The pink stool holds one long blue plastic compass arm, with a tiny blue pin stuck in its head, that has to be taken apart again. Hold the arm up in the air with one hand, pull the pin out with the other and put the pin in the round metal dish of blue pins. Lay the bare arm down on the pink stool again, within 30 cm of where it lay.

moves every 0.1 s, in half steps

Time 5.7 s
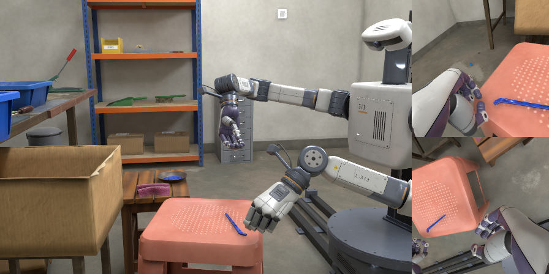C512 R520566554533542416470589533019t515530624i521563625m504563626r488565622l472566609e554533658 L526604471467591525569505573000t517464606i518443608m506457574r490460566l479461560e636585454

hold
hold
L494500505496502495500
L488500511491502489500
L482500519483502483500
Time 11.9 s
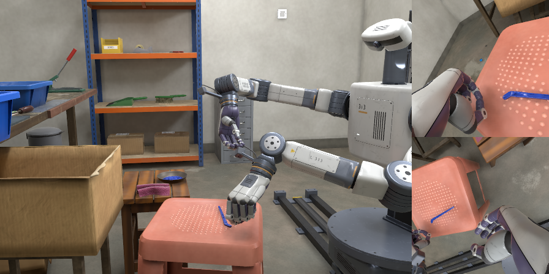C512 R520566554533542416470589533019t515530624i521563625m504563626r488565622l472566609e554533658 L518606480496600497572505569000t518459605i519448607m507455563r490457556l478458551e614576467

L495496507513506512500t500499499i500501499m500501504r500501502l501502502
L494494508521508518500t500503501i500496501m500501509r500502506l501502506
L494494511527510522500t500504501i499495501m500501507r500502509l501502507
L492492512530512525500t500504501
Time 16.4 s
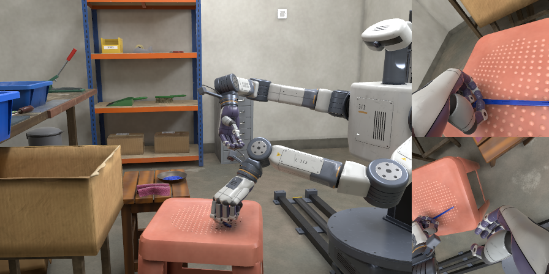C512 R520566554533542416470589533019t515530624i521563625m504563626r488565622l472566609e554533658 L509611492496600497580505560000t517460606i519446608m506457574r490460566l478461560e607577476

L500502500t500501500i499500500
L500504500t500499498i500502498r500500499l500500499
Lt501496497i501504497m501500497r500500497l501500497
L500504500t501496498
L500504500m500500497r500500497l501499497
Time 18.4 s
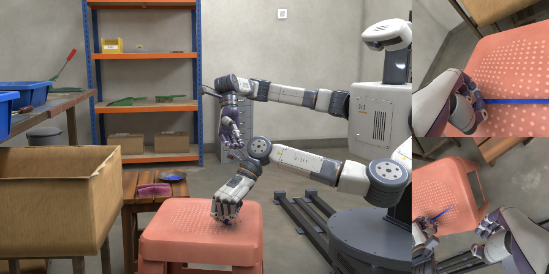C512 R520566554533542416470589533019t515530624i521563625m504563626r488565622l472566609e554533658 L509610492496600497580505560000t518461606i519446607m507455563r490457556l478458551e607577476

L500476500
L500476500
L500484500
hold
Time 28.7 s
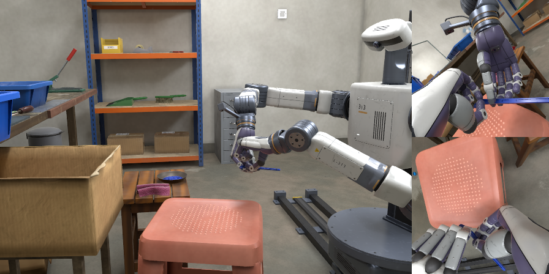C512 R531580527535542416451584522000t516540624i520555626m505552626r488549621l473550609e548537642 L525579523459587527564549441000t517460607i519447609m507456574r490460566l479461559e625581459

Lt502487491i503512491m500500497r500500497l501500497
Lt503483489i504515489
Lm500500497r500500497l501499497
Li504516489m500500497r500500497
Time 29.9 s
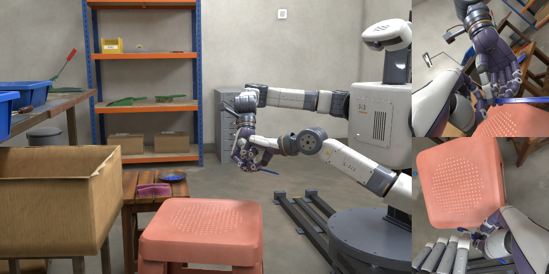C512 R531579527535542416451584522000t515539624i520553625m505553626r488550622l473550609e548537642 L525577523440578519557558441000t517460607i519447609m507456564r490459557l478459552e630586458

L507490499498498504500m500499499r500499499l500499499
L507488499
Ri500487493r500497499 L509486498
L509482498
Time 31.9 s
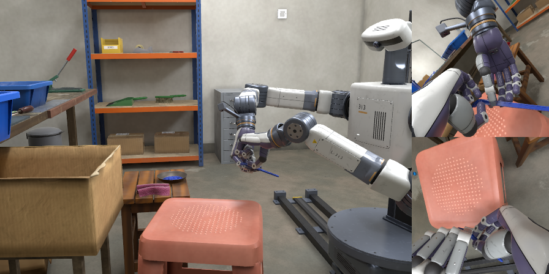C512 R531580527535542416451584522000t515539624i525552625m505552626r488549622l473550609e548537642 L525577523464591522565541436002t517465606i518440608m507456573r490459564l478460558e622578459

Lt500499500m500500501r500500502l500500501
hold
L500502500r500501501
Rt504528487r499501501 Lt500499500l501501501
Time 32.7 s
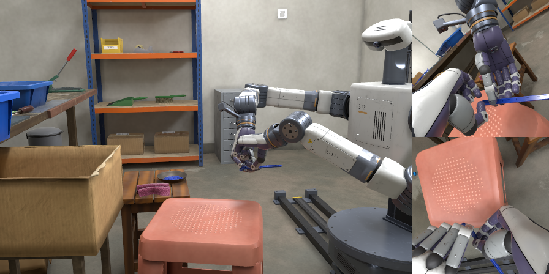C512 R531580527535542416451584522000t516540623i516555625m502550624r488546620l473550609e548537642 L525578523470592523566538435000t518464606i518440608m507456574r490460566l479461560e620576460

Rt502527487i503482492m503492495 L497504500504502489500
L497504500
L497504500503500495500
L498502501502500496500i500501500
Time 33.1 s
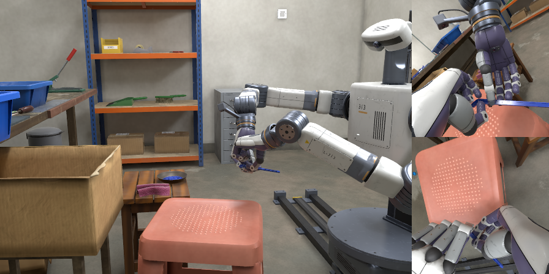C512 R531580527535542417451584522000t518540624i525554625m505552625r488546620l473550609e548537642 L525579523474593525568536436000t517464606i518441608m507456574r490460566l479461560e619576461

L498504501t500501500
Rt498527487i494483492m500489494r500498499 L498504501500502497500t500498498i500503498m500500499r500499498l500500499
L500504500t501494497i501506497m500500497r500500497l501500497
Lt501493497i501506497
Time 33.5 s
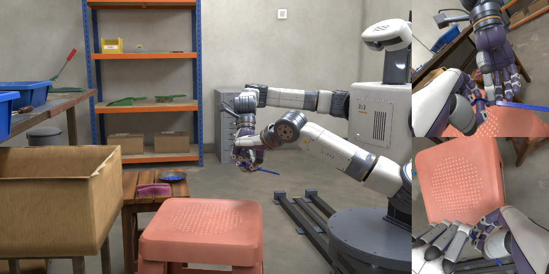C512 R531580527535542416451584522000t518539624i528553625m507552625r487546621l473550609e548537642 L525579524476594526567535435000t517462605i519444606m507456572r490460564l479461558e618575462

Rm498489494r501497499 Lm500500497r500500497l501499497
Lt501495498i501505498m500500497r500500497l501500497
Ri491483492r501496498 Lt501496499i501504499r500500498l500500498
Rt499528487r500499500 Lt500499500i500501500m500500501r500500501l500500501
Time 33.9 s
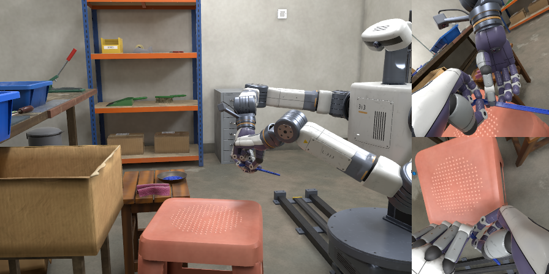C512 R531580527535542417451585522000t518539624i528553625m502552625r488544619l473550609e548537642 L525579524476594526567535435000t518460604i519445606m507456569r490460561l479461555e618575462

L500504500t499503501i499497501r500500502l500500502
Ri491481491r500502501 L502502499t499504501m500500502
L502500499498498501500
L504496499495498510500t500503501i500499500
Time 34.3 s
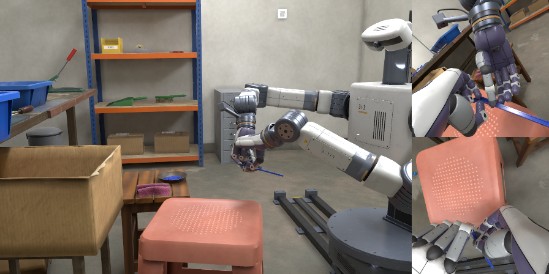C512 R531579527535542416451584522000t515541624i519555626m502550624r488545620l473550609e548537642 L525579524475594525568535435000t517463605i518442607m507456571r490460563l479461557e619575462

Rt501526488i499481491r500499500 L506494500492500518500t500501500
L506494500491500524500
L506496500491500524500
Rt502526487r500501500 L503498500495500515500t501501501i500499500m500500502r500500502l500500501
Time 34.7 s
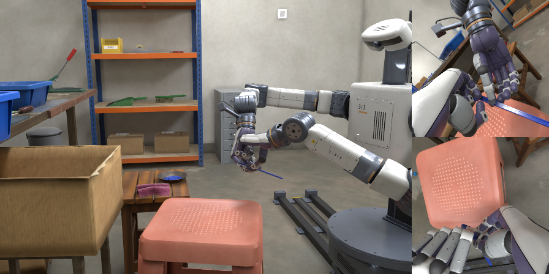C512 R531580527535542416451584522000t514541624i522554625m502551624r488544620l473550609e548537642 L526578523461590519562541433000t517464604i519442606m507456571r490460563l479461557e622577460

Lt500502502i499498501l500500502
Lm499500502
Lm499500502r500500501
Ri498481490r500499500 Lt500501500l500500501
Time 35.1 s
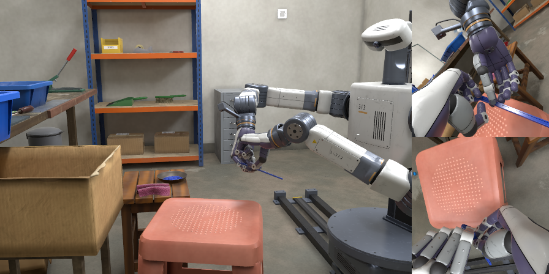C512 R531580527535542416451584522000t514541623i522554625m502551624r488545620l473550609e548537642 L525578523461590519562541433002t517466606i518440607m506457573r490460565l479461559e622578459

Lt500498500i500501500m500500501
Lt501494498i501504498m500500499r500499499l500500499
Ri501482492r500501500 Lt500498499i500502499m501500500r500499500l501500500
Lt501495498i501505498m500500498r500499498l501500499
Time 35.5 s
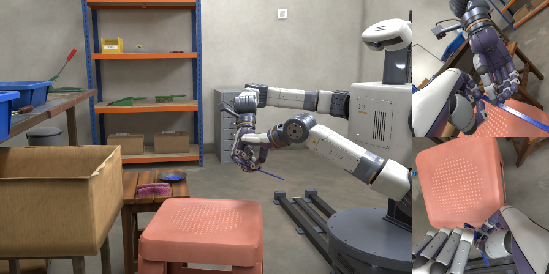C512 R531580527535542416451584522000t513541623i517555625m502551624r488544620l473550609e548537642 L525578523461590519562541433000t518462605i519442606m507457573r490459565l479461559e622578459

Lt501492496i501508497m500500497r500500497l501500497
Li501508496
Lt500503502i500499502m500500502r500500502l500500502
Lt499505503i499496503m500500502r500500502l500500502
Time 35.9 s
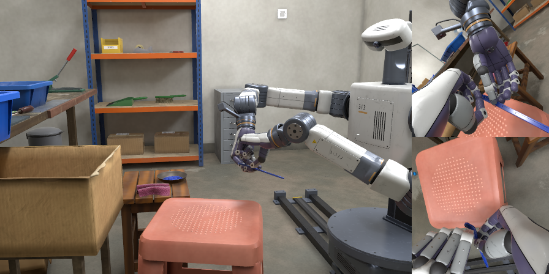C512 R531580527535542416451584522000t513542623i517555625m502551624r488545620l473550609e548537642 L525578523461590519562541433000t518460605i519446606m506457572r490460564l479461558e622578459

Lm500500502r500500502
Lm500500502r500500502l500500501
hold
Lr500500501
hold
Rt503524488i503481491m503491495r500499500 L500498500t500506500i499494500
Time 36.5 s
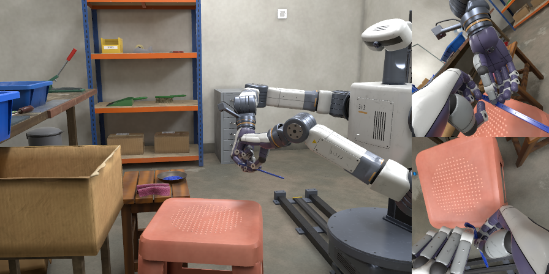C512 R531580527535542416451584522000t513542623i517555625m502551624r488545620l473550609e548537642 L525578523461590519562541433000t517463607i518443608m506457574r490460566l479461559e622578459

R497502497 L499494496t500506500
R492502494 L496492490498500501500
R485506486 L487494485494504500500
R477508480 L476500484487510498500
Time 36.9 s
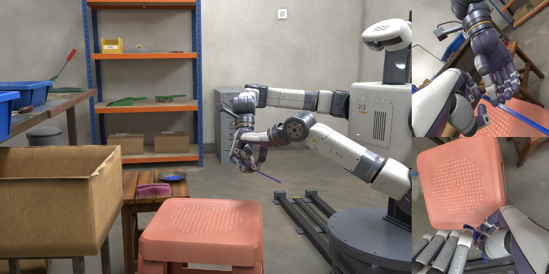C512 R529580526535542416451584522000t514541623i520554625m504552625r488544620l473550609e548537640 L524577522461590518561540432007t517469607i518437608m506457574r490460566l479461559e622576459

R470510475 L464506483482514497500
R468510472t502524489i499481491m501491495r500501500 L457508482477516499500
R466510471 L455508479476518497500
R469510474 L459504480476518497500
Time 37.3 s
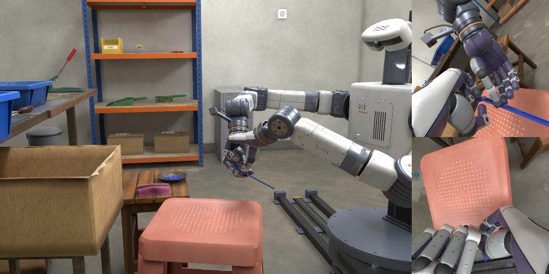C512 R523582521535542417451584522000t513542623i521554625m505552625r488545620l473550609e547540633 L517578518464593509553529420007t517469607i518437608m506457574r490460566l479461559e614571464

R476508479 L468504485479516497500
R484506485t504524489m500489494r500499500 L476502491483514499500
R492504491 L486502496490508498500
hold
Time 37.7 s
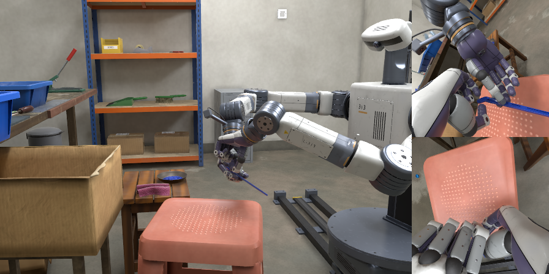C512 R520583517535542417451584522000t512542623i521553625m504553626r488544620l473550609e546541629 L512579515466594502546518413007t517469607i518437608m506457574r490460566l479461559e608566468

Rt507524489
hold
hold
L500502500
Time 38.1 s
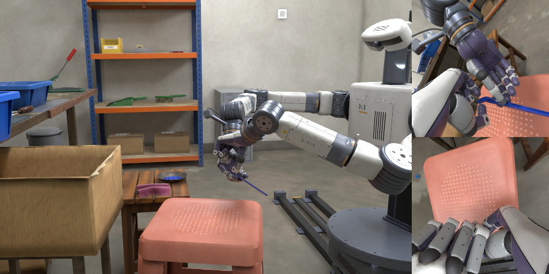C512 R519584517535542416451584522000t512542623i521553625m504553626r488544620l473550609e546541629 L512579515466594501546518413007t517469607i518437608m506457574r490460566l479461559e608565468

L498506501
L498508501
L498508501
Rt508524489m501488493r500501500
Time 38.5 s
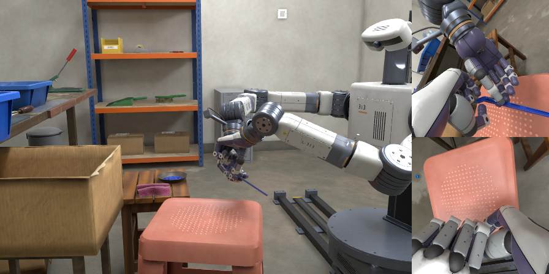C512 R519584517535542416451584522000t512542623i521553625m504553626r488544620l473550609e546541629 L511580515466594501546518413007t517469607i518437608m506457574r490460566l479461559e608566468

hold
hold
Lt500495500i501505500
hold
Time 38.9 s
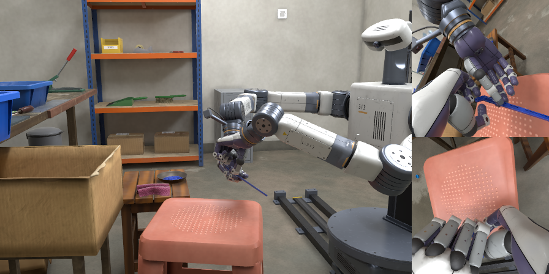C512 R519584517535542416451584522000t513541623i521553625m506553626r488545620l473550609e546541629 L511580515466594501546518413006t517468607i518438608m506457574r490460566l479461559e608566468

Li500505500
Li500499500
Rt508525489r500499500 L500500500t500499500
Lt500499500
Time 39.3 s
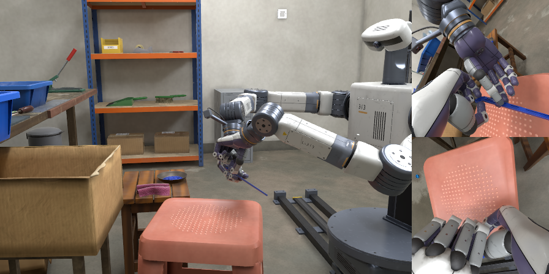C512 R520584517535542416451584522000t514541623i521553625m506552625r488545620l473550609e546541629 L511580515466594501546518413001t517464607i518440608m506457574r490460566l479461559e608566468

Lt500498500
Lt500497500
Rt509525488r500501500
hold
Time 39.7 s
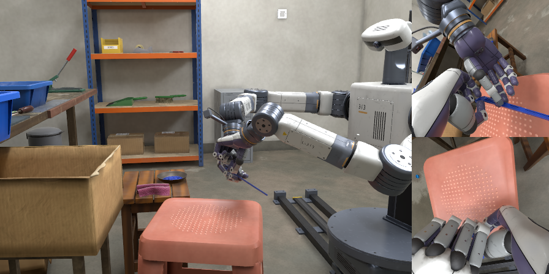C512 R519584517535542416451584522000t514541623i521553625m507552625r488544620l473550609e546541629 L511580515466594501546518413000t517461607i518439608m506457574r490460566l479461559e608566468

Lt500497500
hold
Lt500500499i500502499
Lt501499497i501504498m500500498r500500498l500500499
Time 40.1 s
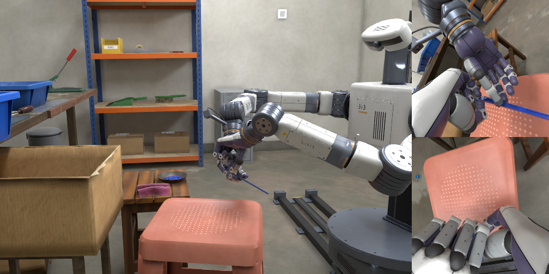C512 R519584517535542416451584522000t515541624i521553625m506552625r488545620l473550609e546541629 L511580515466594501546518413000t517460607i518439608m506457574r490460566l479461559e608566468

Lt501496496i501507497m500500497r500500497l501500497
Lm500500497
Lt501494497m500500497r500500497l501499497
Lt501493496i501506497m500500497r500500497l500500497
Lm500500497
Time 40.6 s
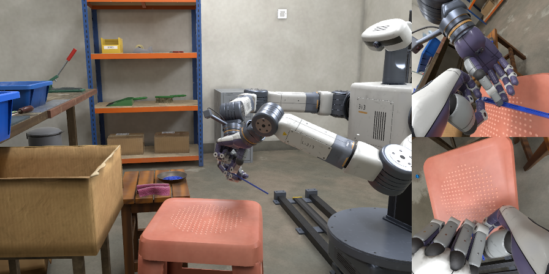C512 R519584517535542416451584522000t515541624i521553625m506552625r488545620l473550609e546541629 L511580515466594501546518413000t517461606i519441608m507457569r491460561l479461555e608566468

Lt501492496i501507497m500500497r500500497l500500498
Rt509525488r500499500 Lm500500497l500499498
Lm500500497r500499497l500499498
Rt505513495i499490496m499494497
Rt499500500i500499500m500500501r500501500 Li501507496m500499497r499499498l500499499
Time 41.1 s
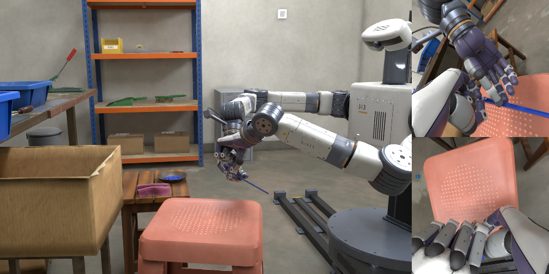C512 R519584517535542416451584522000t515541624i521554625m506552625r488544620l473550609e546541629 L511580515466594501546518413000t517461606i518441608m507457565r491459558l479460552e608566468

Rt500498500i500502500m500502500r500503500l500502500
Rt500496500i500504500m501505500r500505500l500505500
Rt501490500i500511500m501511500r500517501l500513501 Lm500499499r500499499l500499499
Rt501489500i500511499m500510500r500516502l500515500
